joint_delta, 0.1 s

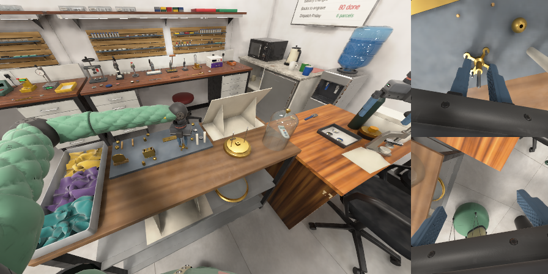R joints 95 85 -79 108 -85 105 -133, 618 -624 322, 1 0 -100, -40 -91 0, 110. L joints 77 47 -87 112 -101 87 -116, 707 173 53, 0 0 -100, -2 -100 0, 26. Torso joints 686. Base. Head 4 41. Camera 146 2 603, 75 5 -66, 7 -100 0

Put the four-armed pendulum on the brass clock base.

L501501499503496499497474 B500500500
